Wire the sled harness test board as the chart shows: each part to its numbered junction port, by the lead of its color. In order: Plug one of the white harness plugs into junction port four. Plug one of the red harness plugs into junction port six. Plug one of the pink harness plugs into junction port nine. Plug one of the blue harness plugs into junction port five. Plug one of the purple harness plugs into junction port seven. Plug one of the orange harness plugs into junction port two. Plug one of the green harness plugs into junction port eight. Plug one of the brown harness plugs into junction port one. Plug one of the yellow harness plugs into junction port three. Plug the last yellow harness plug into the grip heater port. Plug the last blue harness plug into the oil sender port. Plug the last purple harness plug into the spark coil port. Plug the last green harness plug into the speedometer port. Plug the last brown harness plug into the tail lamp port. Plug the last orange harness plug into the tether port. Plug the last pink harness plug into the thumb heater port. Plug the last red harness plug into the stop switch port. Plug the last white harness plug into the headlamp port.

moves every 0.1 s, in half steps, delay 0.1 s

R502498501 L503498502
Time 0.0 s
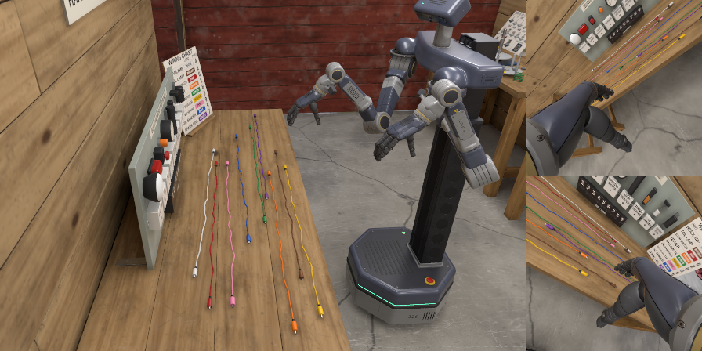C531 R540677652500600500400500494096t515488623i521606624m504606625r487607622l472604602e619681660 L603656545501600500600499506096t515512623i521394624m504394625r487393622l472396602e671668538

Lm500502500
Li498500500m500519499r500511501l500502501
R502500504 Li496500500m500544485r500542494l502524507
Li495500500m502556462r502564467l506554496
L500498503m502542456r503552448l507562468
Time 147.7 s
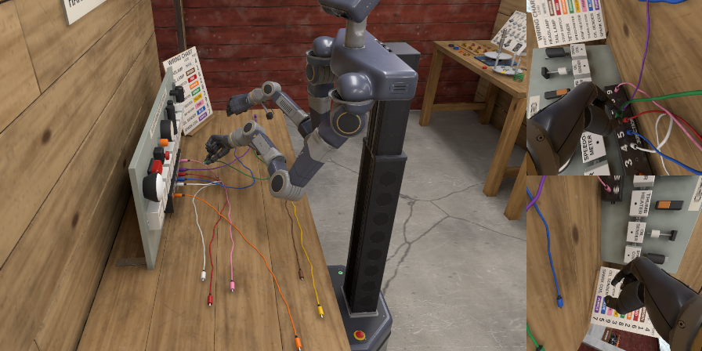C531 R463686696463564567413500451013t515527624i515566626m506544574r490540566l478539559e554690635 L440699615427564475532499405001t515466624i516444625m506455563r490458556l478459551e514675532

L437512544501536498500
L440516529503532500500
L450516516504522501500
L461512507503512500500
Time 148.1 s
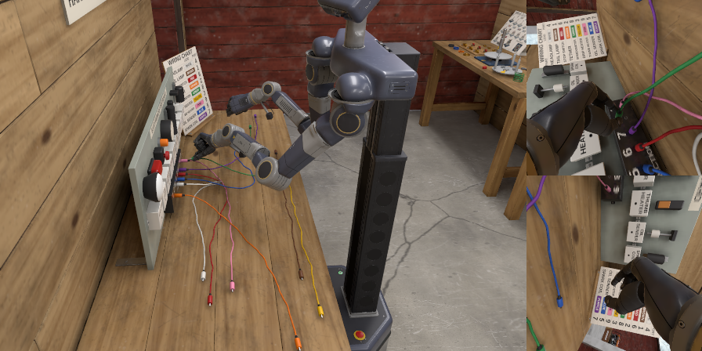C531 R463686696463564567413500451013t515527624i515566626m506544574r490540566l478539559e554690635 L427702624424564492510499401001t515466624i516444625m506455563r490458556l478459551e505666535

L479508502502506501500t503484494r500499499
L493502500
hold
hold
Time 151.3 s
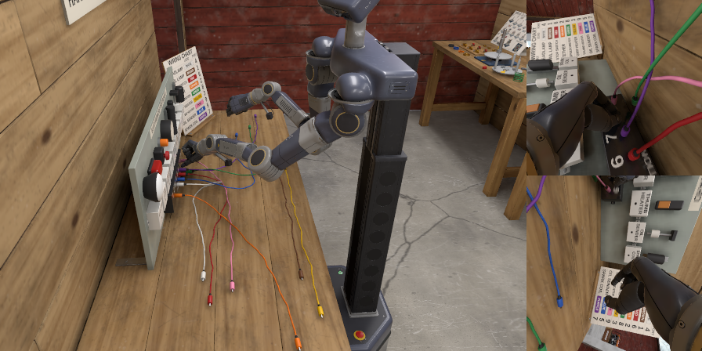C531 R463686696463564567413500451013t515527624i515566626m506544574r490540566l478539559e554690635 L417709623425566496506500400000t515461625i517451625m507456569r490460562l479461556e501661538

Lm500500503r500500503l500500503
Lt500495499i500499500m500500503
Lt501493498i501504498m500500501r500500501l500500501
R502498497 L507494497m500500499r500500499l500500499
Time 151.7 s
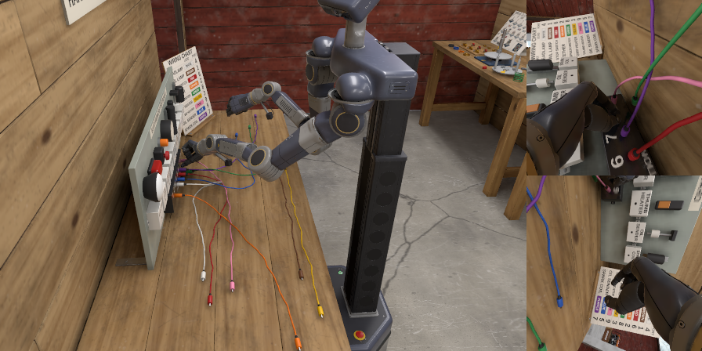C531 R463686696463564567413500451013t515527624i515566626m506544574r490540566l478539559e554690635 L417709623425566496506500400000t514460625i517450625m506456573r490460565l478461559e501661538

R502500484500496500500 L526472501500494500500t501498499i500498500m500500499r500500499
R501504467500490500500 L546450501500488500500t500507499i498489501m500500501r500500501l501500501
R500504458500486500500 L556436490500484500500t500513499i497480502m500500502r500500502
R499504456500486500500 L556438473500482500500m500500502l500500502
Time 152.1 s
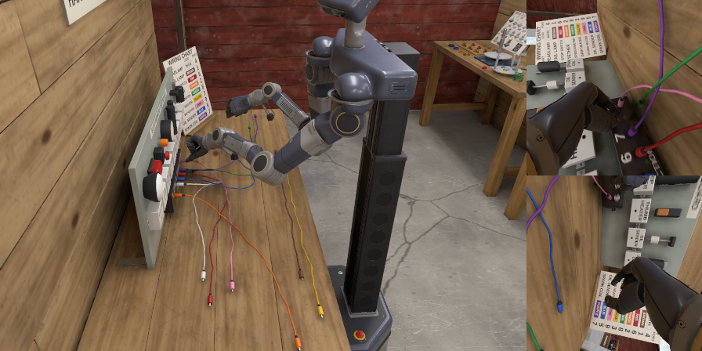C531 R463687690458564565416500446013t515527624i515566626m506544574r490540566l478539559e555690632 L425700623426566491513500401001t515466624i516442626m506456573r490460565l479461559e504665534

R499506453500486500500 L550458447499482502500i499491499r500500501l500500501
R500508448500484500500 L539476420499480502500
R498508447502482501500 L532488405500480500500
R498508447502484501500 L533492398498482499500t501500501
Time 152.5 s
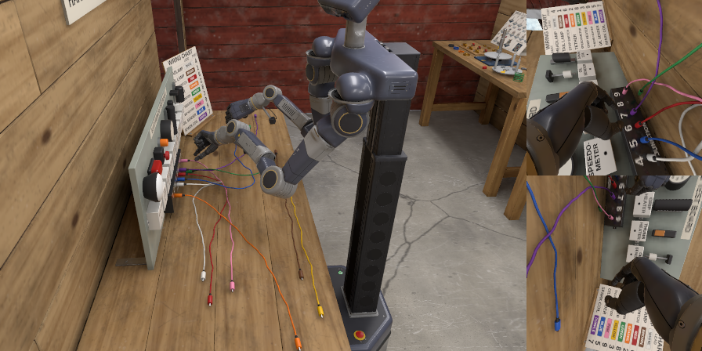C531 R462689679451564559423500436013t515527624i515566626m506544574r490540566l478539559e558690626 L434694607427566481526501404014t515474624i515433625m507456574r490460566l479461560e513674525

R500508448500484500500 L532496395497482500500
R500508448500482500500 L531496397497482500500t500499500e564534457
R499508450500484500500 L531496397498482499500e569530465
R499508450498484499500 L532496395498480499500e576530475
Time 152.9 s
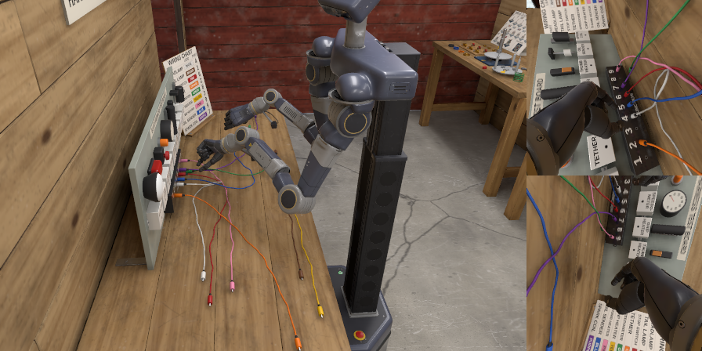C531 R461691667444564553432501427013t515527624i515566626m506544574r490540566l478539559e561689621 L441692584430566471539500408013t515473624i515433625m507456574r490460566l479461560e528682516

R498508447500482500500 L532496395497480500500
R498508447500482500500 L531496397497482500500
R499508450499484502500 L531496397498482499500
R499508450499484502500 L531496397498482499500
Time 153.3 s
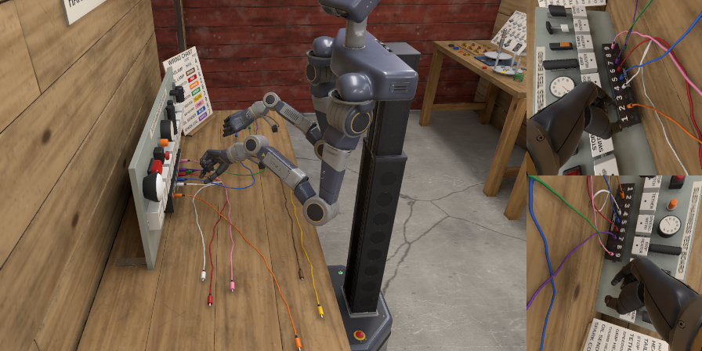C531 R460693656437564545442500419013t515527624i515566626m506544574r490540566l478539559e563688618 L448691561435565461552500414013t515473624i515433625m507456574r490460566l479461560e548688516

R499508450500484500500 L531498397497482500500
R499508450500482500500 L531496397499482502500
R499510450500482500500 L533496398500482500500
R497508449498484499500 L531496400498482499500
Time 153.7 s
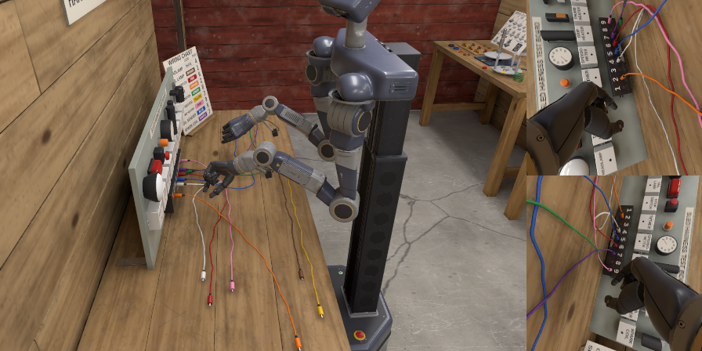C531 R459695644432563536453500412013t515527624i515566626m506544574r490540566l478539559e566687617 L454690538441565453563501422013t515473624i515433625m507456574r490460566l479461560e566690528

R497508449498484499500e503498495 L530496399498480499500
R499508450500482500500e502498494 L531494397498480499500
R499510450500482500500 L531494397499482502500
R499510450500484500500 L530494399499482502500
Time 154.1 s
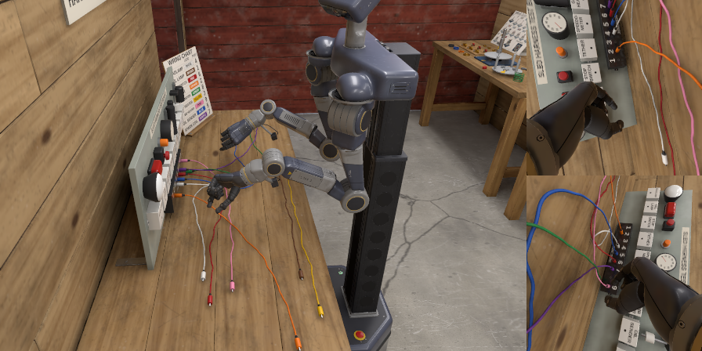C531 R458697632428564527465500406013t515527624i515566626m506544574r490540566l478539559e567687616 L461689515448565445573500431013t515473624i515433625m507456574r490460566l479461560e571688537

R498510454500484500500 L530494399500482500500
R499512460500484500500 L531494397498482499500
R499518467500484500500 L531494397498482499500
R498522474499482502500 L531494400500482500500
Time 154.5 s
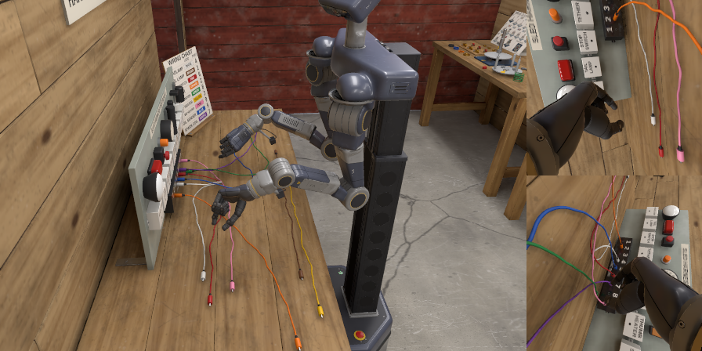C531 R457700623425564518476501403013t515527624i515566626m506544574r490540566l478539559e567687618 L467688492456565438581500442013t515473624i515433625m507456574r490460566l479461560e569689538

R502526484499482502500 L530494399500482500500
R501528491500484500500 L530494399500482500500
R501530498500486500500 L531494400499480502500
R502530501500486500500 L529494403499482502500
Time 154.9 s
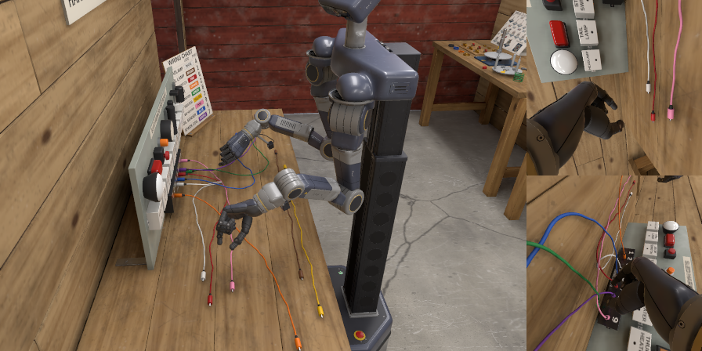C531 R456707620423564509489500401013t515527624i515566626m506544574r490540566l478539559e566688619 L474687469465565432589500454013t515473624i515433625m507456574r490460566l479461560e564690532

R502526501500488500500 L526494411498484499500
R502520501500490500500 L523494426498486499500
R503512502500494500500 L514496459
R502506501500496500500 L506498487
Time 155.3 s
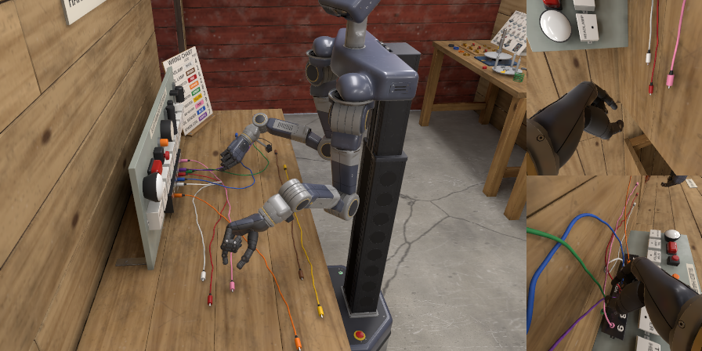C531 R456711620423564503496500400013t515527624i515566626m506544574r490540566l478539559e565688621 L478686453471564429593500462013t515473624i515433625m507456574r490460566l479461560e560690525

L503498500500498500500
L502498501
R502500501 L502498501
hold
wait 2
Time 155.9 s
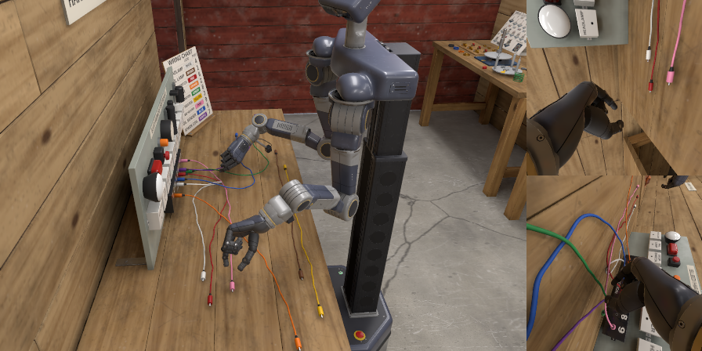C531 R456712620423564502497500400013t515527624i515566626m506544574r490540566l478539559e564688622 L478686453472565429593500463013t515473624i515433625m507456574r490460566l479461560e560690525

hold
hold
R502500504 L502498504
hold
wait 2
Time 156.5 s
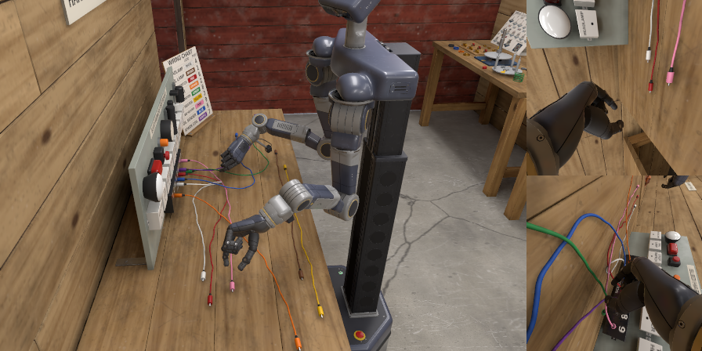C531 R456712620423564502497500400013t515527624i515566626m506544574r490540566l478539559e564688621 L479686453472565429593500463013t515473624i515433625m507456574r490460566l479461560e560690525

R504508505
R507518507
R507520505
R503518502
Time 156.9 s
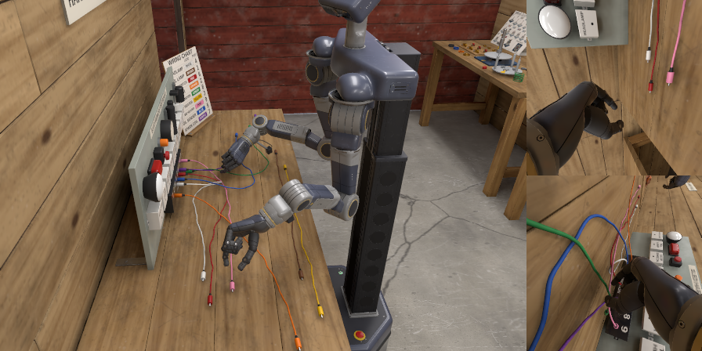C531 R457715621423564502497500400013t515527624i515566626m506544574r490540566l478539559e565688620 L478686453472565429593500463013t515473624i515433625m507456574r490460566l479461560e560690525

R502510501
hold
hold
Rt500505500i501494500
hold
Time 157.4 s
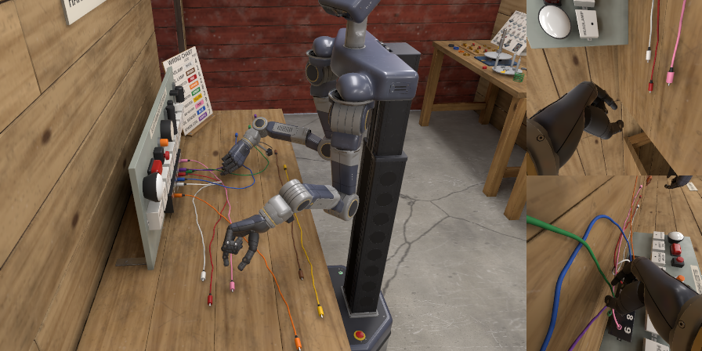C531 R457716621423564502497500400012t515528624i515565626m506544574r490540566l478539559e565688620 L478686453472565429593500463013t515473624i515433625m507456574r490460566l479461560e560690525

Ri501493500
Rt500504500i501494500
Rt500504500i500494500
Ri500494500
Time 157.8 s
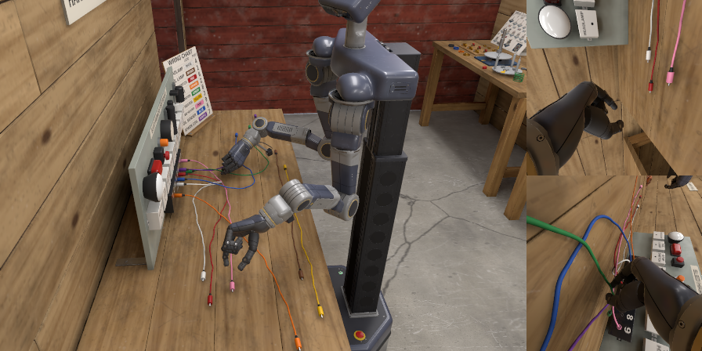C531 R457716621423564502497500400002t515534624i516557626m506544574r490540566l478539559e565688620 L478686453472565429593500463013t515473624i515433625m507456574r490460566l479461560e560690525

Rt500504500i501493499
Rt500504500i501493499
Rt500504500i501494498
Rt500505500i501494498
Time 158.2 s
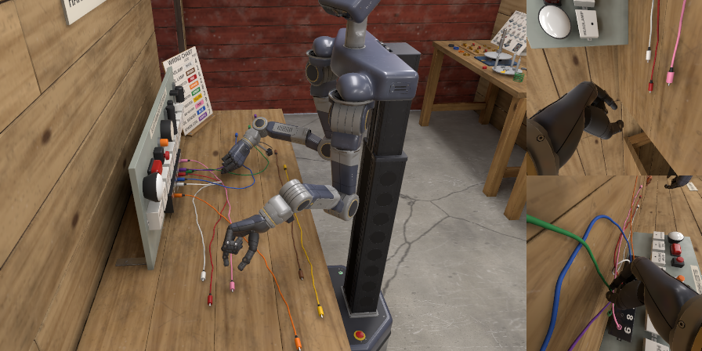C531 R457716621423564502497500400000t516536625i517552626m506544574r490540566l478539559e565688620 L478686453472565429593500463013t515473624i515433625m507456574r490460566l479461560e560690525

Rt499504499i500498499
Rt500509498i501493498
Rt500513496i502488496m500500497r500500498l500500498
Rt501516495i503486495r500500497l501500497
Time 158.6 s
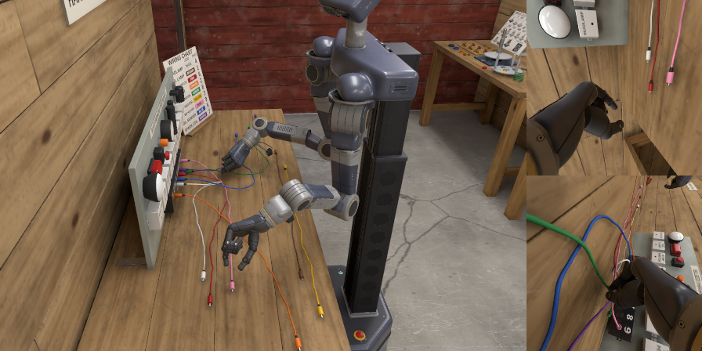C531 R457716621423564502497500400000t516537625i517551626m506544573r490540565l478539559e565688620 L478686453472565429593500463013t515473624i515433625m507456574r490460566l479461560e560690525

Rm500500497
Rm500500497r500500497l501501497
Rm500500497r500500497
Rm500500497l500500498
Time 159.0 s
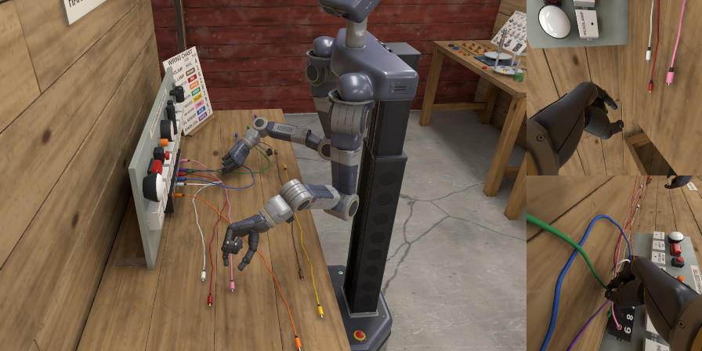C531 R457716621423564502497500400000t518537625i522550626m506544569r490540561l479540555e565688620 L478686453472565429593500463013t515473624i515433625m507456574r490460566l479461560e560690525

Rm500500497r500500497l500500498
Rm500500497l500500498
Rm500500497r500501497l500501498
Rm500500497l500501498
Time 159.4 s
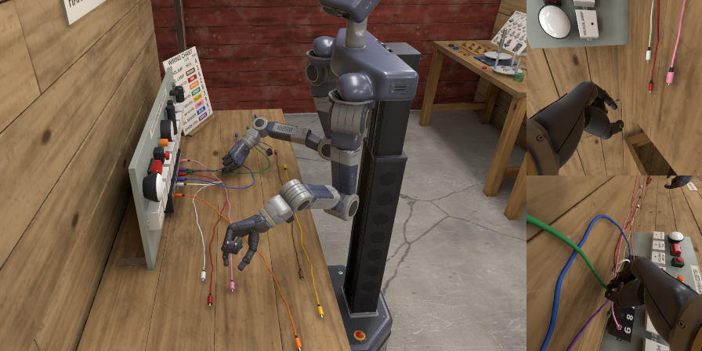C531 R457716621423564502497500400000t518537625i522550626m507544565r490540558l479540553e565688620 L478686453472565429593500463013t515473624i515433625m507456574r490460566l479461560e560690525

Rm500501498
Rm500501498r499501499
Rl500501499
Rr500501499
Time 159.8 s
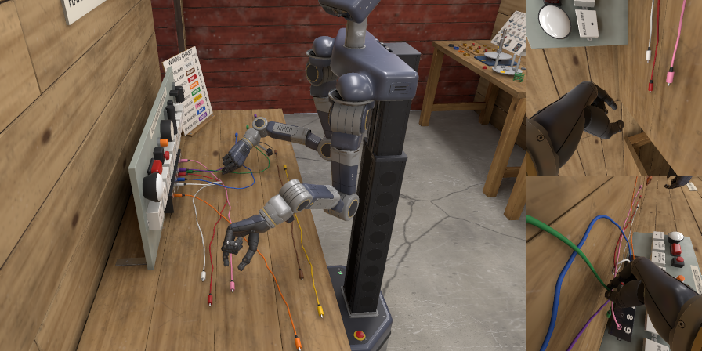C531 R457716621423564502497500400000t518537625i522550626m507545563r490541557l478541552e565688620 L478686453472565429593500463013t515473624i515433625m507456574r490460566l479461560e560690525

Rr500502499
hold
hold
hold
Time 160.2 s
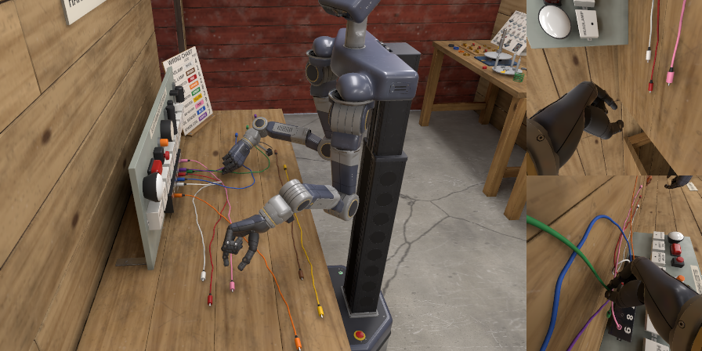C531 R457716621423564502497500400000t518537625i522550626m507545563r490543556l478542551e565688620 L478686453472565429593500463013t515473624i515433625m507456574r490460566l479461560e560690525

hold
hold
hold
hold
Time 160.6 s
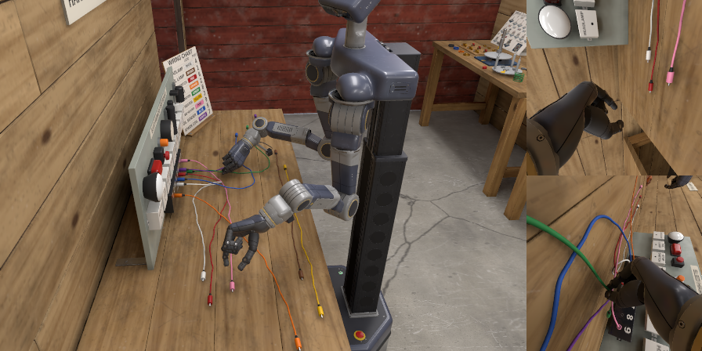C531 R457716621423564502497500400000t518537625i522550626m507545563r490543556l478542551e565688620 L478686453472565429593500463013t515473624i515433625m507456574r490460566l479461560e560690525

Re503502510
hold
Re505502518
hold
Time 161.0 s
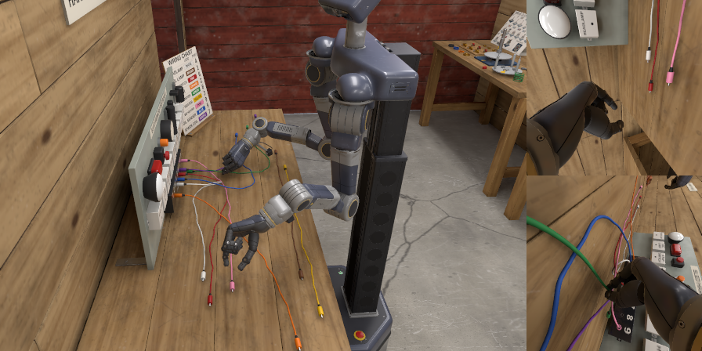C531 R457716621423564503497501400000t518537625i522550626m507545563r490543556l478542551e566688623 L478686453472565429593500463013t515473624i515433625m507456574r490460566l479461560e560690525

Re505500518
hold
Re503500517
hold
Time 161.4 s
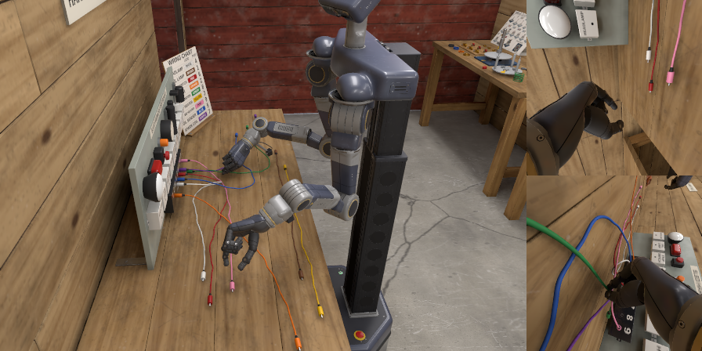C531 R457716621423564503497501400000t518537625i522550626m507545563r490543556l478542551e567688626 L478686453472565429593500463013t515473624i515433625m507456574r490460566l479461560e560690525

Re502502514
hold
Re503500517
hold
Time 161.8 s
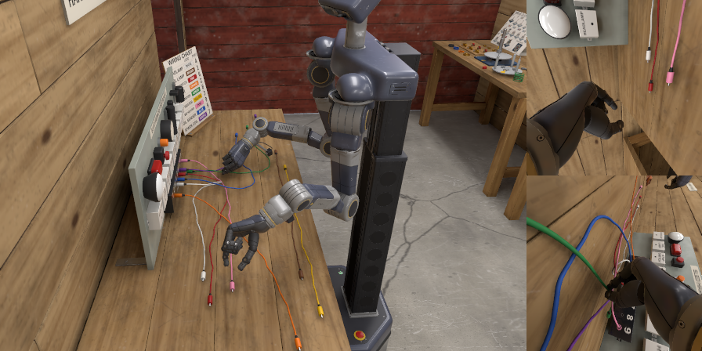C531 R457716622423564503497501400000t518537625i522550626m507545563r490543556l478542551e568689629 L478686453472565429593500463013t515473624i515433625m507456574r490460566l479461560e560690525

R501500498e503500517
Re503500517
hold
Re504498515
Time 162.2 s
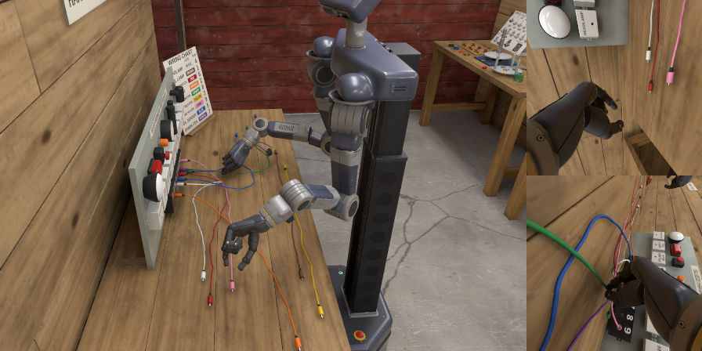C531 R457716621423564503497501400000t518537625i522550626m507545563r490543556l478542551e568689632 L479686453472565429593500463013t515473624i515433625m507456574r490460566l479461560e560690525

Re504498522
hold
R506486502e504500512
R509466501500498500500e502500511
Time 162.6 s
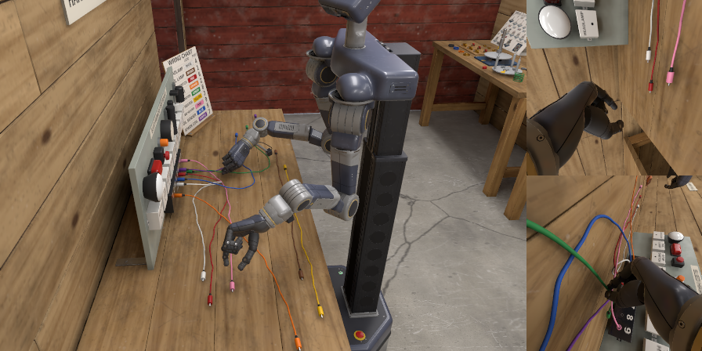C531 R457715621423564503497501400000t518537625i522550626m507545563r490543556l478542551e569688635 L478686453472565429593500463013t515473624i515433625m507456574r490460566l479461560e560690525

R513448499500496500500
R516438499500496500500
R520434499500496500500
R523432499500494500500
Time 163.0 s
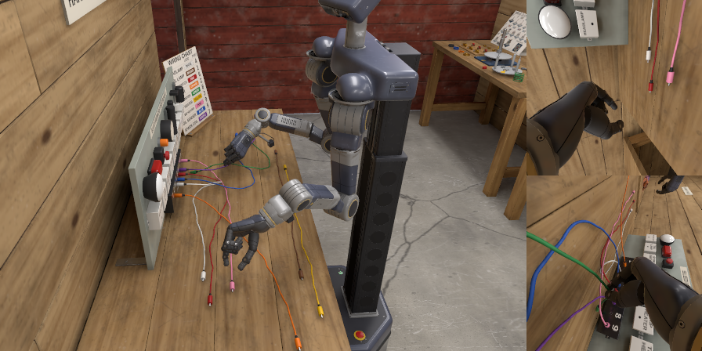C531 R461703621423564500500501400000t518537625i522550626m507545563r490543556l478542551e569688635 L479686453472565429593500463013t515473624i515433625m507456574r490460566l479461560e560690525

R526434498500494500500
R528436498500496500500
R537446497500496500500
R548462495499494502500
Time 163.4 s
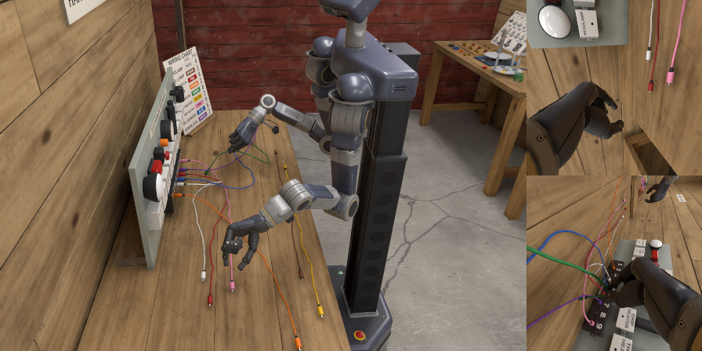C531 R467689620423564497504501400000t518537625i522550626m507545563r490543556l478542551e568689634 L478686453472565429593500463013t515473624i515433625m507456574r490460566l479461560e560690525

R558482494
R565502492498496499500
R565520492498494499500
R556534493500494500500
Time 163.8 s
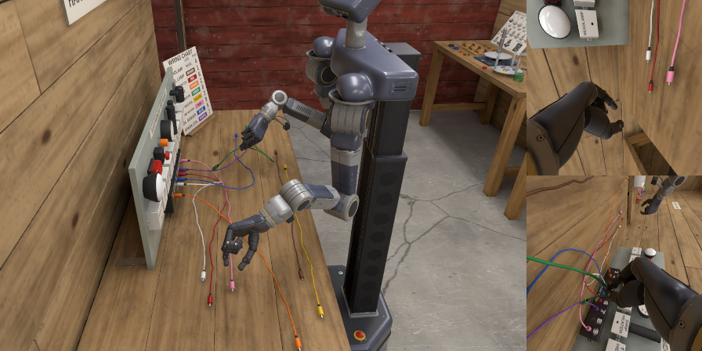C531 R480689618423564494508500400000t518537625i522550626m507545563r490543556l478542551e584683639 L479686453472565429593500463013t515473624i515433625m507456574r490460566l479461560e560690525

R548544495500496500500e577454530
R542554496500494500500
R539558496
R537558497500496500500
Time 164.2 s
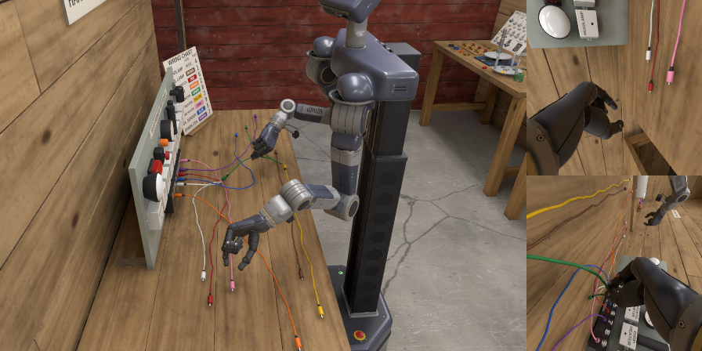C531 R490700617424564492511500401000t518537625i522550626m507545563r490543556l478542551e598674644 L479686453472565429593500463013t515473624i515433625m507456574r490460566l479461560e560690525

R535556495500494500500
R534552497500494500500
R533548499500496500500
R531544497500496500500
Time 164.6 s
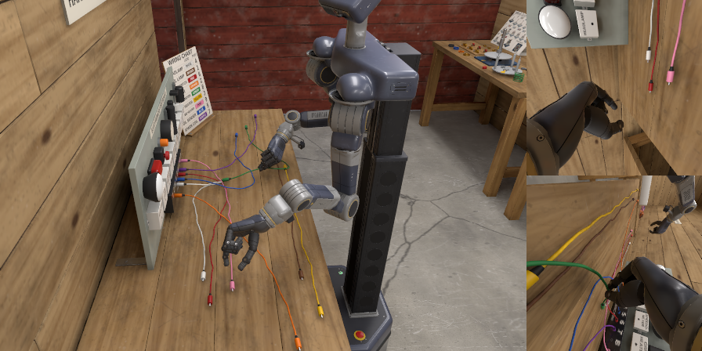C531 R497712616424564489515500401000t518537625i522550626m507545563r490543556l478542551e605668645 L479686453472565429593500463013t515473624i515433625m507456574r490460566l479461560e560690525

R528540498500496500500
R526534498500496500500
R517522500500496500500
R508510499
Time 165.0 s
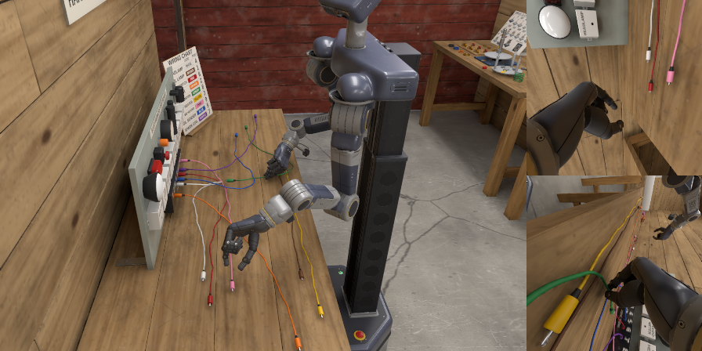C531 R502719615424564487518500402000t518537625i522550626m507545563r490543556l478542551e607666645 L479686453472565429593500463013t515473624i515433625m507456574r490460566l479461560e560690525

hold
hold
R502502501
hold
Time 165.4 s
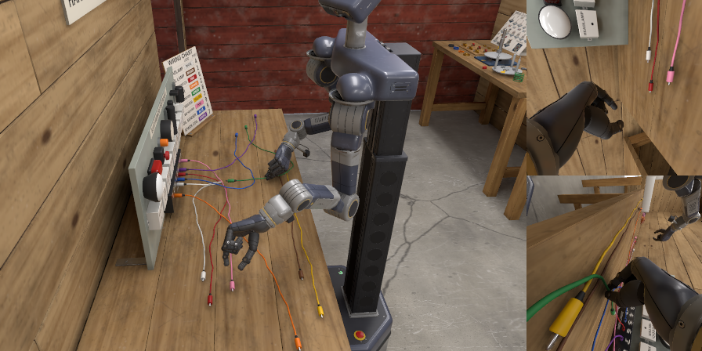C531 R502719615424564486518500402000t518537625i521550626m507545563r490543556l478542551e607665645 L479686453472565429593500463013t515473624i515433625m507456574r490460566l479461560e560690525

hold
hold
Rt498514496i498487495
Rt497506497i497495497m500499504r500498502l501498502
Rt497495499i496507500m500498508r500498506l501497504
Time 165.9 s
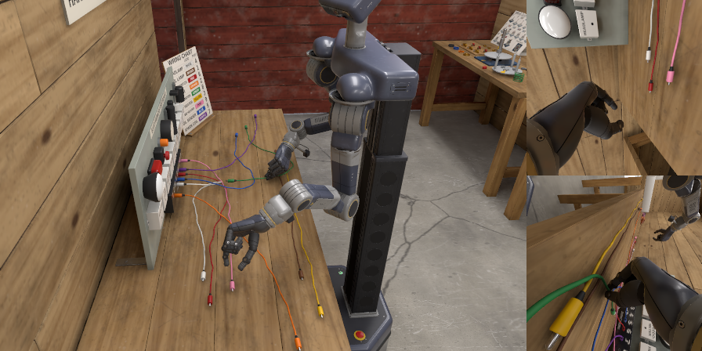C531 R502720615424564486518500402000t518537625i520551626m507545563r490543556l478542551e607666645 L479686453472565429593500463013t515473624i515433625m507456574r490460566l479461560e560690525

Rt498490499i497515500m500499507r500498509l501498507
Rt499489500i496516499m500500506l500499506
Rm500501505
Rt500497500i498504500m500500502r500500502l500500502
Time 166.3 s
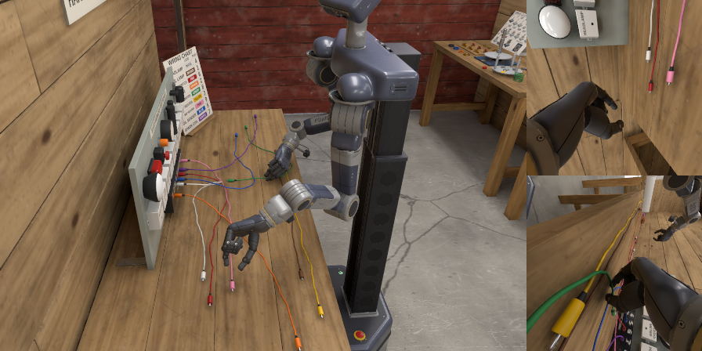C531 R502720615424564486518500402011t515528624i516565625m507543571r490540565l479539558e607666645 L479686453472565429593500463013t515473624i515433625m507456574r490460566l479461560e560690525

R502500501m500500502
Rt500501500i500498500
hold
hold
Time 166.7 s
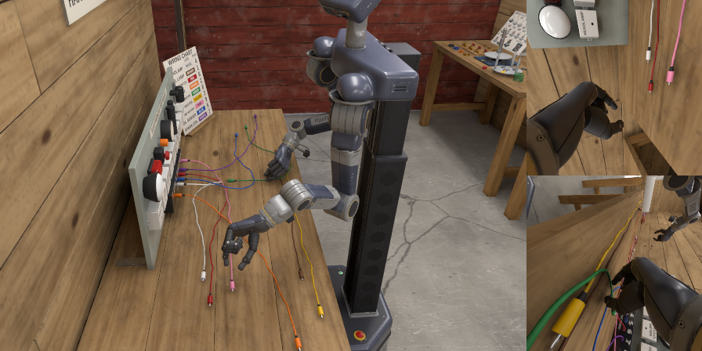C531 R502720615424564486518500402013t515527624i515567625m507543574r490540566l479539559e607666645 L479686453472565429593500463013t515473624i515433625m507456574r490460566l479461560e560690525

hold
hold
hold
hold
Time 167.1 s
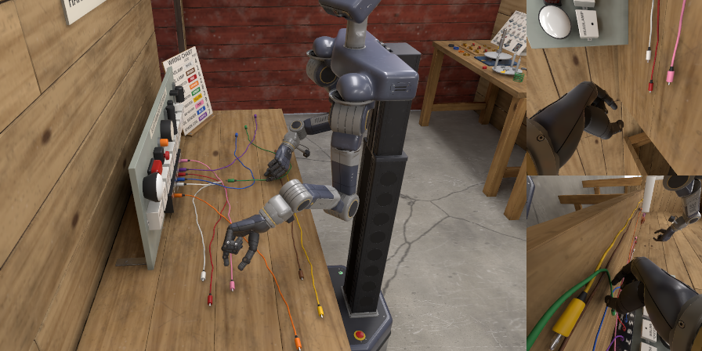C531 R502720615424564486518500402012t515527624i515566625m507543574r490540566l479539559e607666645 L479686453472565429593500463013t515473624i515433625m507456574r490460566l479461560e560690525

R500472500500502500500
R498444499500504500500
R490436498500506500500
R475440497500506500500
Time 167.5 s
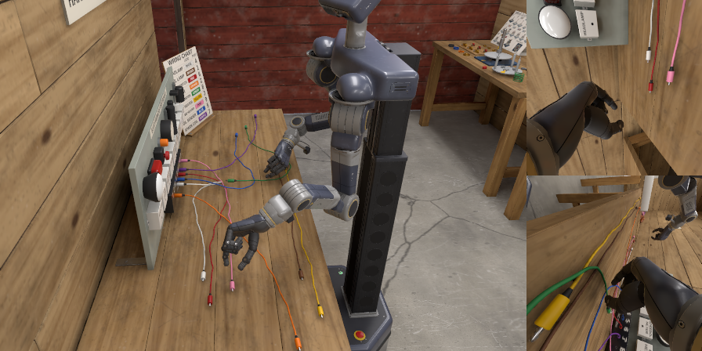C531 R502712615424564488516500401012t515527624i515566625m507543574r490540566l479539559e608664645 L479686453472564429593500463013t515473624i515433625m507456574r490460566l479461560e560690525

R449452493500506500500
R426468490500506500500
R410478488499506502500
R405486489499506502500
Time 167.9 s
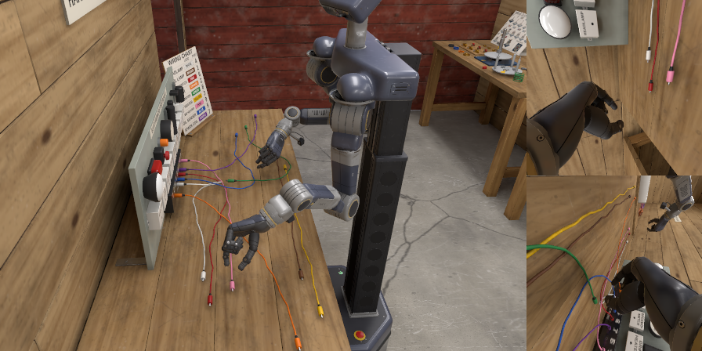C531 R489703613424564491512500401012t515527624i515566625m507543574r490540566l479539559e595676644 L479686453472565429593500463013t515473624i515433625m507456574r490460566l479461560e560690525

R409490487500506500500
R418498488500506500500
R443518491500506500500
R469536495500506500500
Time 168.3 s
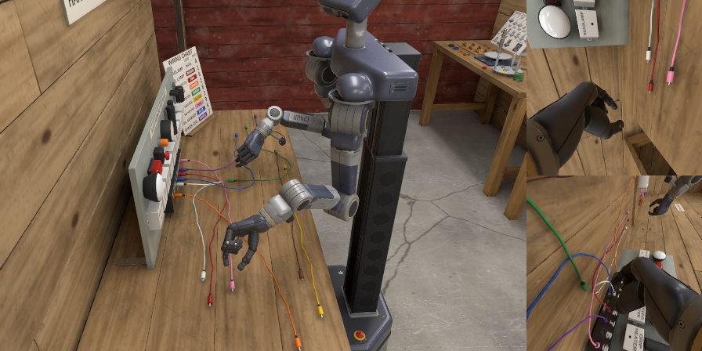C531 R469702611423564495507500400012t515527624i515566625m507543574r490540566l479539559e576686639 L478686453472565429593500463013t515473624i515433625m507456574r490460566l479461560e560690525

R488544499500506500500
R497544500
R502528501500502503500
R502512501
